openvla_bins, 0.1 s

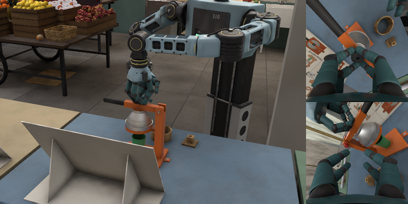R -15 -34 1349, 15 62 -77, -50 72 48, 32, tips 18 -24 131, 19 24 131, -19 24 131, -19 -24 131. L -51 -8 1207, -1 91 42, 86 -20 47, 0, tips 22 4 129, 19 -12 131, -19 0 127, -19 13 132. Base. Camera 719, 3 -92 -40

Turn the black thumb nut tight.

128 128 128 128 128 128 74 128 128 128 128 128 128 128 128 128 128 128 128 128 127 127 128 121 125 14 128 129 128 128 127 127 128 127 128 128 129 129 128 128 128
